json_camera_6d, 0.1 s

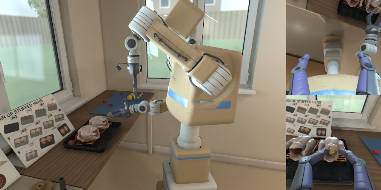R -210 132 1285, -92 24 32, 23 -32 92, 26, tips 0 -21 146, 0 21 146. L -37 -16 951, 3 95 32, -6 -31 95, 126, tips 0 75 146, 0 -74 147. Base. Camera 659, -3 -95 -32
{"right": {"position": [-0.210, 0.132, 1.285], "rotation": [-0.324, -0.915, -0.240, 0.232, -0.322, 0.918], "gripper": 0.026, "thumb": [0.000, -0.021, 0.146], "index": [0.000, 0.021, 0.146]}, "left": {"position": [-0.037, -0.016, 0.951], "rotation": [-0.998, 0.046, -0.046, -0.059, -0.314, 0.948], "gripper": 0.126, "thumb": [0.000, 0.075, 0.146], "index": [0.000, -0.074, 0.147]}, "base": [0.000, 0.000, 0.000]}

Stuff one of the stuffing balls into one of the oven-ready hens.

{"right": {"position": [-0.210, 0.132, 1.285], "rotation": [-0.325, -0.915, -0.239, 0.233, -0.323, 0.917], "gripper": 0.011, "thumb": [0.000, -0.015, 0.144], "index": [0.000, 0.012, 0.144]}, "left": {"position": [-0.037, -0.016, 0.950], "rotation": [-0.998, 0.047, -0.046, -0.058, -0.315, 0.947], "gripper": 0.126, "thumb": [0.000, 0.075, 0.146], "index": [0.000, -0.074, 0.147]}, "base": [0.003, 0.051, 0.001]}
